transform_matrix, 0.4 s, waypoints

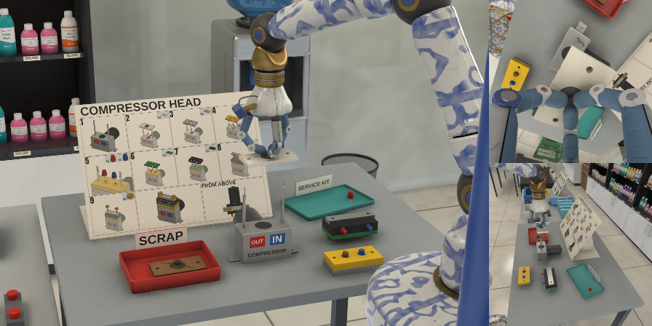R 522 126 221, 1 -2 -100, 97 -24 1, 8, tips 0 -13 131, 11 6 131, -10 6 131. Base. Camera -753 1001 797, 79 -50 -36, -54 -84 1
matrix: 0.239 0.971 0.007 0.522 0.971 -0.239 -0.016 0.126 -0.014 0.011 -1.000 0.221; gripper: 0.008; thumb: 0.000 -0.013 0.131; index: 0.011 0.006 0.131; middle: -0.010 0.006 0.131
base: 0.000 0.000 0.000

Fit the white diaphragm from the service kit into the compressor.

matrix: 0.249 0.968 0.001 0.515 0.968 -0.249 -0.006 0.142 -0.006 0.003 -1.000 0.177; gripper: 0.000; thumb: 0.000 -0.007 0.127; index: 0.002 0.001 0.125; middle: -0.001 0.002 0.125
